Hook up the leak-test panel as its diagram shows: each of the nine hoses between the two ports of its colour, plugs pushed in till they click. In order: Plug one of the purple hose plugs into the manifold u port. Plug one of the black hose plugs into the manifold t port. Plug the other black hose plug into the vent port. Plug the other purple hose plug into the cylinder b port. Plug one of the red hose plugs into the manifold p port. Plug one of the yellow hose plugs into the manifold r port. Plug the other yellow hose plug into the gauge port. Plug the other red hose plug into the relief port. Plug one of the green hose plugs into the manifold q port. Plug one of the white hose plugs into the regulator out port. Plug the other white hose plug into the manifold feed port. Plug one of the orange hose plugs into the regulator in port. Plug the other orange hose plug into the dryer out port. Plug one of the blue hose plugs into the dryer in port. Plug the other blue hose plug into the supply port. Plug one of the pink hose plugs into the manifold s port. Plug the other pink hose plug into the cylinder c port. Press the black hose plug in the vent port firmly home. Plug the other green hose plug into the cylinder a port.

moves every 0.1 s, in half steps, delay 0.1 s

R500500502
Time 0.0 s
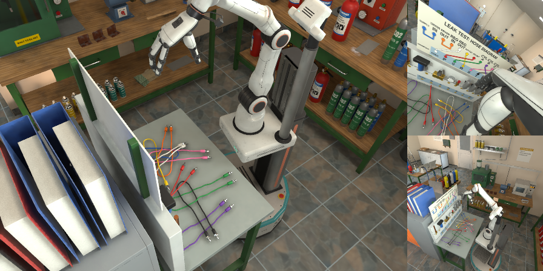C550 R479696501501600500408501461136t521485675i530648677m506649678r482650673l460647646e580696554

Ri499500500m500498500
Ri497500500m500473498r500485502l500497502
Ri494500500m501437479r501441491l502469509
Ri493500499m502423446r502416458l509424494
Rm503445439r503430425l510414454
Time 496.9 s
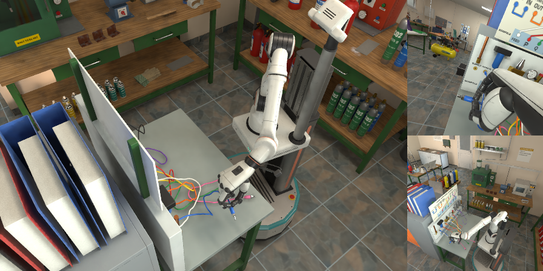C550 R532805410489592463410475465000t524559654i526579657m509564589r486561579l469560572e582696534

R483500490491532493500
R483498490491534495500
R483498490493534495500
R483498488492532497500
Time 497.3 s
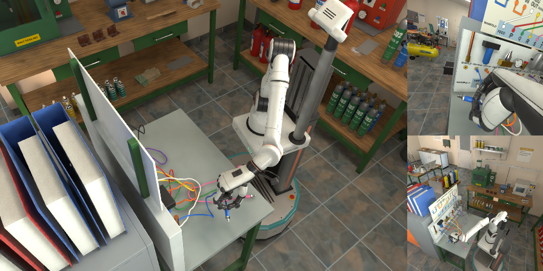C550 R528805407484590459403479491000t524559654i526579657m509564589r486561579l469560572e581697526

R483498488490532497500
R483498490490534497500
R483498490490534497500
R483500488490532497500
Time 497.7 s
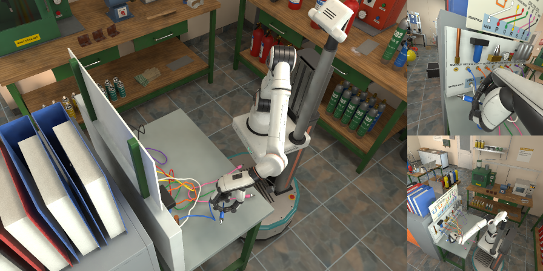C550 R524805404476588458403482517000t524560654i526579657m509564589r486561579l469560572e581700517

R483500488492532497500
R483500490492534497500
R483498488490532497500
R483498488490532499500
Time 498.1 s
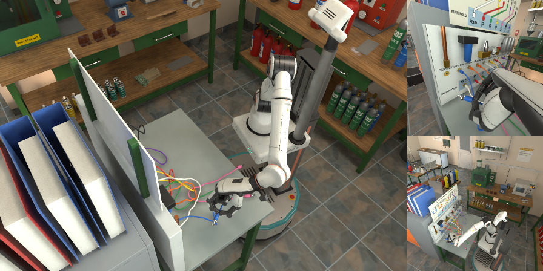C550 R520805401468585459410487543000t524560654i526579657m509564589r486561579l469560572e580704507

R481498487490534499500
R478500485490534497500
R474500482490532499500
R469500478488530498500
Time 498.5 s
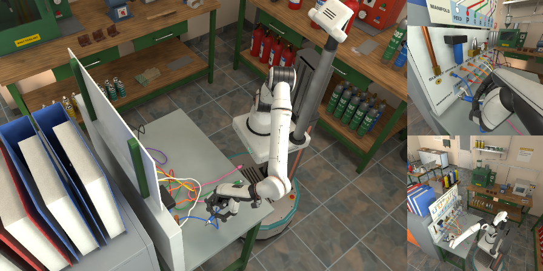C550 R515804398459583462424493565000t524560654i526579656m509564589r486561579l469560572e579710497

R463500471488530498500
R456502470490522499500
R456504470494510501500
R457504472
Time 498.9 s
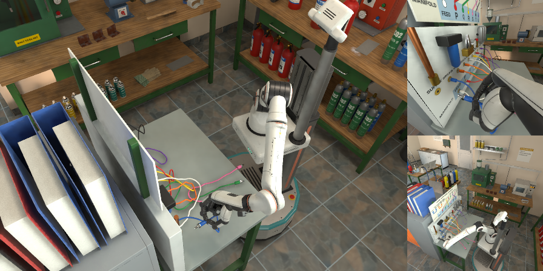C550 R507805392452581465440499580000t524560654i526579656m509564589r486561579l469560572e575719486

R461504475
R463504477
R466502479
R479500487
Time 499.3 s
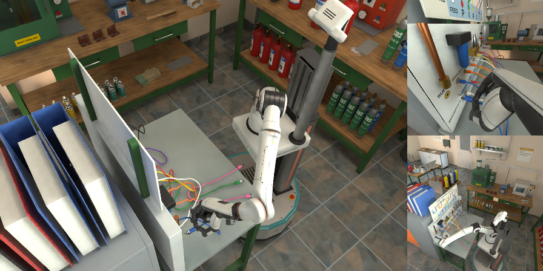C550 R498807385451580466441499581000t524560654i526579656m509564589r486561579l469560572e571726480

R493498495
hold
R501496504498500500500t502509495i502491495m500500499
Rt501506497i501494497
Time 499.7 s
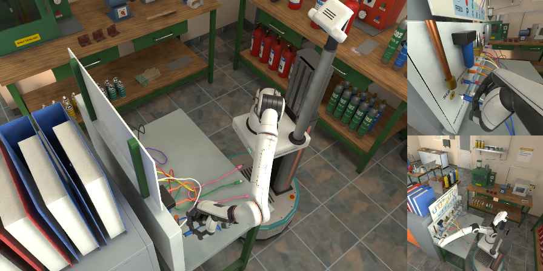C550 R495807383451580465441500581000t524560654i526579656m509564589r486561579l469560572e570728478

R502496502
hold
Rm500500501
hold
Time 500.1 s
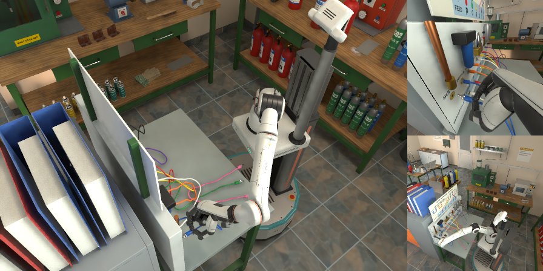C550 R495807383452580465441500581000t524559654i526579657m509564588r486561579l469560572e570728479

hold
hold
hold
hold
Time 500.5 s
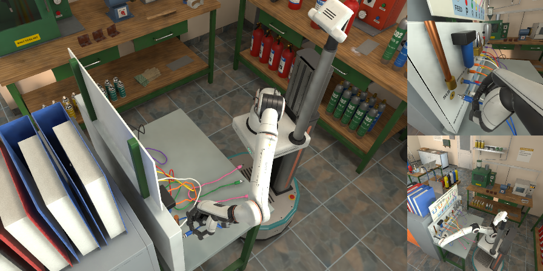C550 R495807383452580465441500581000t524559654i526579657m509564589r486561579l469560572e570728479

hold
hold
hold
hold
R497500496
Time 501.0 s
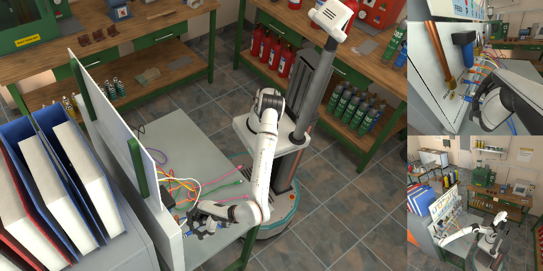C550 R495807383452580465441500581000t524559654i526579657m509564589r486561579l469560572e570728479

R491502489
R491502489
R493500491
R493498495
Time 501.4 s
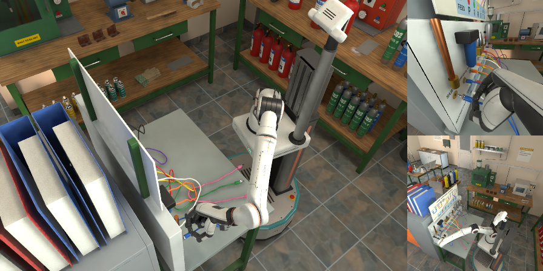C550 R493808381452580465441500581000t524559654i526579657m509564589r486561579l469560572e569731477

R494498497
R496496499
R496496499
hold
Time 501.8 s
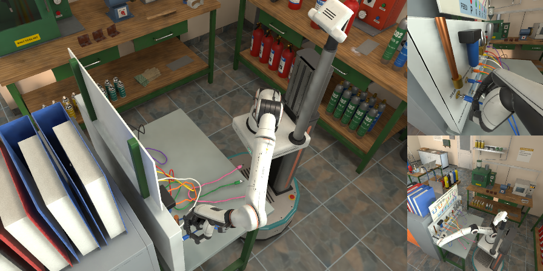C550 R492808379452580465441500581000t524559654i526579657m509564589r486561579l469560572e568732475

hold
R502496502
hold
hold
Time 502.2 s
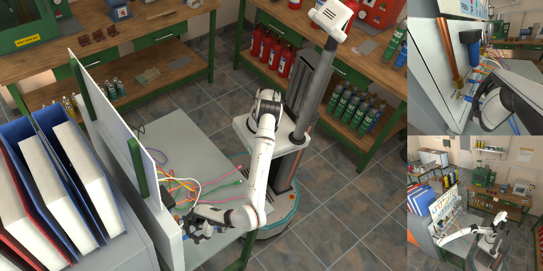C550 R491808379452580465441500581000t524559654i526579657m509564589r486561579l469560572e568733475

hold
R499494504497500504500t502508496i502492496
R497490504497500506500t502509495i502491495
R496490503495500505500t502510494i502489494
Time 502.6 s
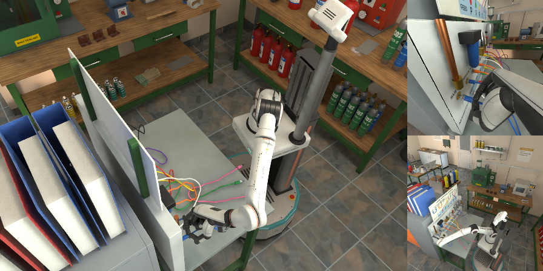C550 R491807379450579464441500581000t524559654i526579657m509564589r486561579l469560572e568732476

R496490503495500505500t502513493i502487493
R496494503t503515492i503486492
Rt503517491i503484491
Rt503518489i503482489
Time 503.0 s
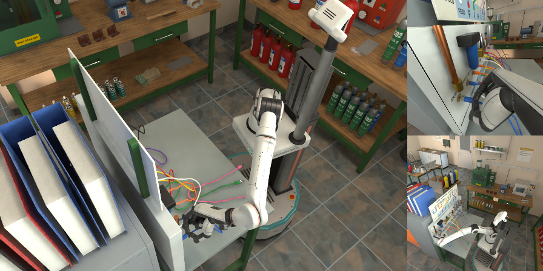C550 R491806379448577462441500581000t525560654i527579656m509564589r486561579l469560572e568731477

Rt504520488i504480488
hold
R498496500
hold
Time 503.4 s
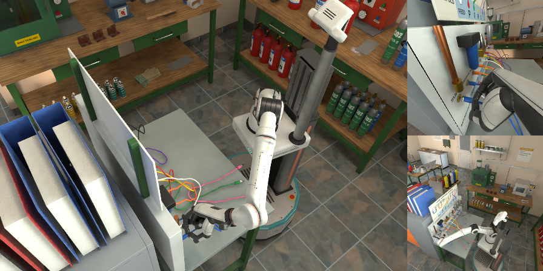C550 R490806379448577462441500581000t524559655i526579656m509564589r486561579l469560572e568731477

hold
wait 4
R498498500498500502500
R496498497495500505500
R492498497
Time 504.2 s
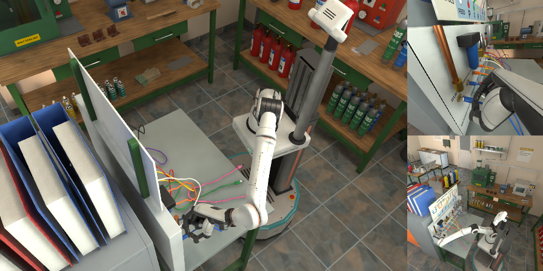C550 R491806379448576462441500581000t524559655i526579656m509564589r486561579l469560572e568731476

R490498497
R490498499
R490496497
R488496496
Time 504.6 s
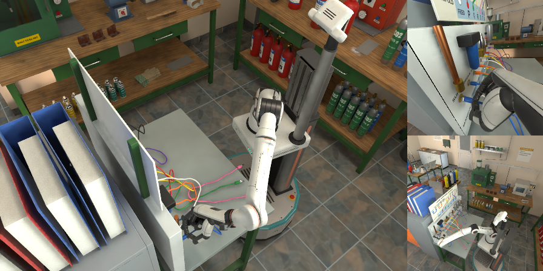C550 R490806378446575461441500581000t524559655i526579656m509564589r486561579l469560572e568732476

R487498494
R485498494
R483498492
R481498491500500500500
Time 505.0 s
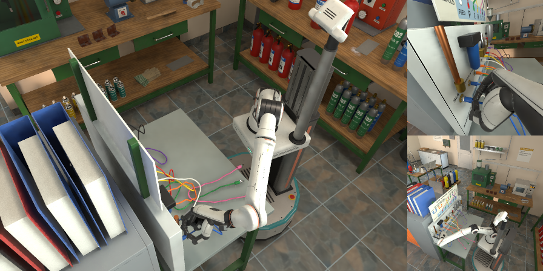C550 R489806378446575461441500581000t524559654i526579656m509564589r486561579l469560572e568732475

R483498494
hold
R485498494
R490498497
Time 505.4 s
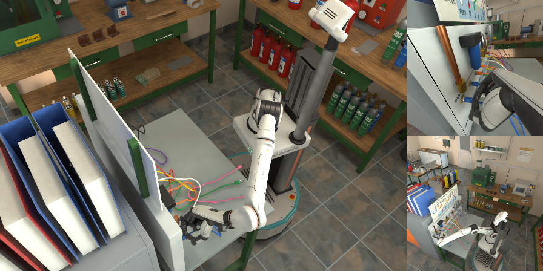C550 R488806378446575461441500581000t524559654i526579656m509564589r486561579l469560572e568733475

R498498502
R503498504500500500500
R505498507
R505498505
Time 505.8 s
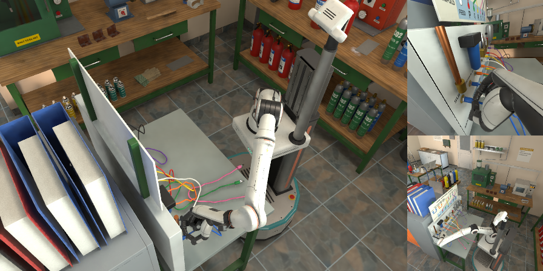C550 R488806378446574461442500581000t524559655i526579656m509564589r486561579l469560572e568732475

Rt503517490i503484491m500500499
Rt502513493i502487493r500501499l500500499
Rt503515492i503486492
Rt503517490i503484490
Rt504519489i504482489l501500501
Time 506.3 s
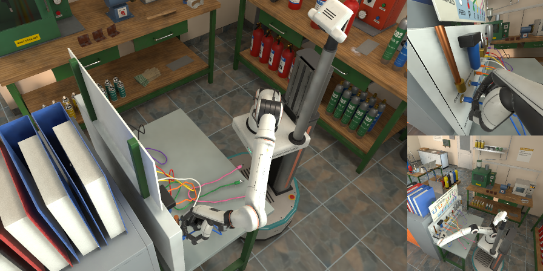C550 R489806378446574461441500581000t524559655i526578657m509564588r486562579l469560571e568732475

Rt504521487i504480488
Rt503521487m500500501
hold
Rr499500500
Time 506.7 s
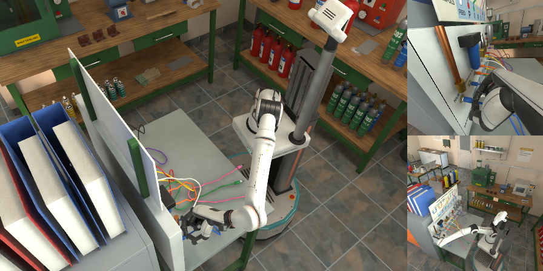C550 R489806378446575461441500581000t524559655i526579657m509564588r486562579l469560572e568732476

hold
hold
Rt503519488i504481488r500499500
Rt502508493i502491493m500500503r500497504l501498503
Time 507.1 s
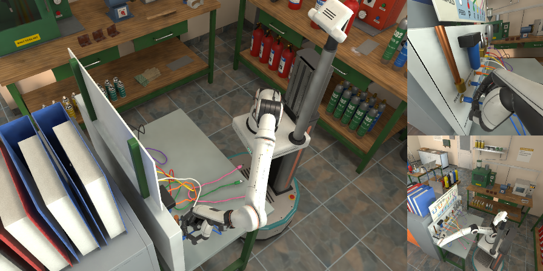C550 R489806378446575461441500581000t524559655i526579657m509564589r485562579l469560572e568732476

Rt501492498i500504498m499498510r501495507l502497508
Rt500485500i498511500m499496512r500497512l501498507
Rt499484501i498512501m500499506r500499509l500499505
Rm500500503r500500506l500499502
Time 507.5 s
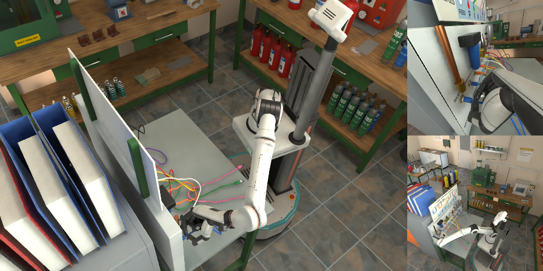C550 R489806378446575461441500581000t525552653i526583655m509561598r486557587l470557579e568732475

Rt500497500i500502500m500500503r500500503l500500502
Rm500500503l500500502
R505490507i500499500m500500503l501500502
R518474516m500501503l501500502
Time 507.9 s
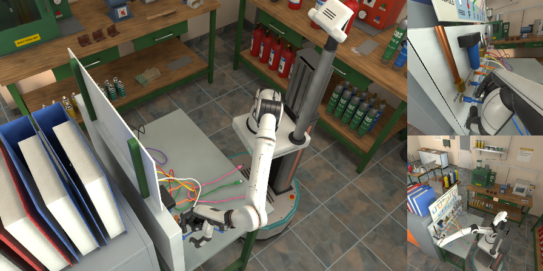C550 R489806378446574461441500581012t524543654i525591656m509561602r486557594l469556582e568732476

R533460526l501500502
R548454536l500499502
R559458544502498502500
R564466549509492509500
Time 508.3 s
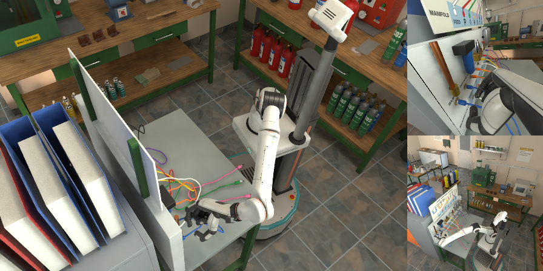C550 R496799383446574460441500581012t524543654i525590657m509562605r486557594l470556584e572724481

R556476548514486516500
R541488538516484520500
R528496532517482524500
R519502527517482526500
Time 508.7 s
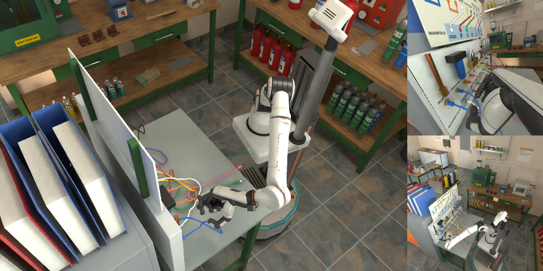C550 R507793392442571460434487574012t524543654i525590657m509562605r486557594l469555585e578714491

R513504524517482526500
R511504522515482524500
R507506521513480524500
R506506519511478524500
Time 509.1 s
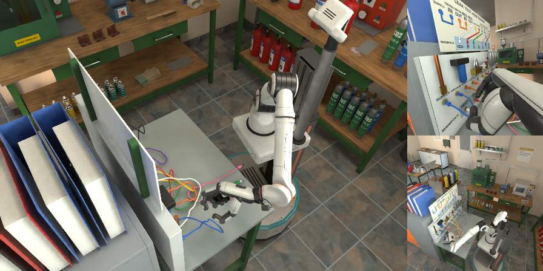C550 R510794397435564459428465561012t524543654i525590657m509562605r486557594l469555585e581712494

R504508517511478524500
R504508517513478524500
R502510516511476524500
R500508516509474521500
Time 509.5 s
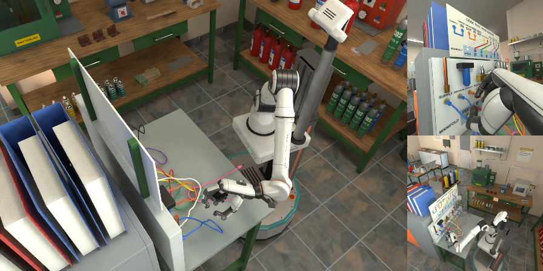C550 R511795400431556453427447543012t524543654i525590657m509562605r486557594l469555585e582710496

R498510516510474519500
R496510514510472519500
R496510514508470517500
R496510512506470515500
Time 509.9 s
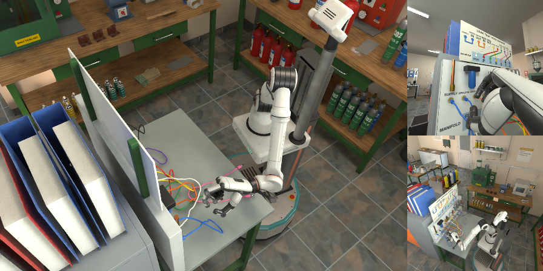C550 R511797402434549443430433523012t524543654i525590657m509562605r486557594l469555585e580709498

R494512511506468513500
R491514511505468511500
R491514511503468508500
R491512509501468506500
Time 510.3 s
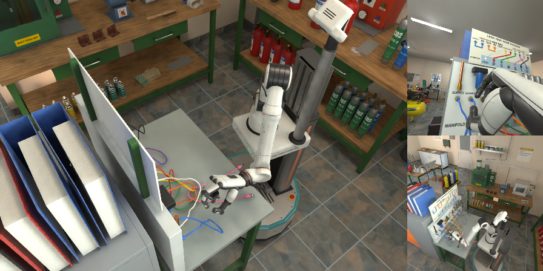C550 R510800403444546431434425503012t524543654i525590657m509562605r486557594l469555585e575708501

R491512509501468504500
R489512511502468502500
R491512511500468500500
R492512513500470498500
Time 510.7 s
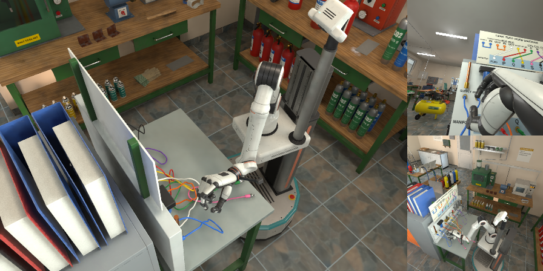C550 R509804404461546420438423486012t524543654i525590657m509562605r486557594l469555585e567708503

R492512515500470498500
R493512519501470496500
R495514524501470496500
R498512528503470494500
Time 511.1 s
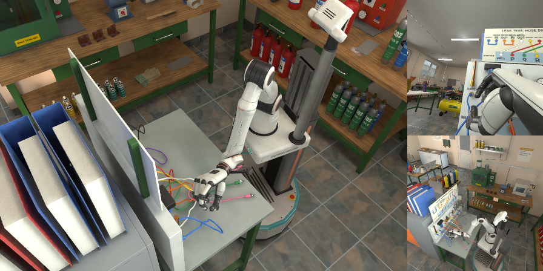C550 R509807406481547414442424471012t524543654i525590657m509562605r486557594l469555585e558709506

R502512533503470494500
R505510537503470494500
R507512541505470495500
R510510548507468495500
